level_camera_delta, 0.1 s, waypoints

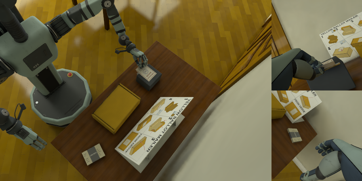R -382 979 160, 11 99 -8, 80 -14 -58, 69, tips 13 -1 105, 18 80 105, 3 80 105, -10 80 102. L 107 1099 632, 30 62 -72, -66 68 31, 0, tips 13 -35 104, 19 -43 106, 4 -50 104, -11 -57 102. Base. Camera 1184, 6 92 39, 100 -7 0

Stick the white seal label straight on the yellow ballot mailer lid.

R500500500500500500501t500501500i500500500m500500500r500501500 L506478495501501500500t503474486i496521489m500506498r501503500 B500500500
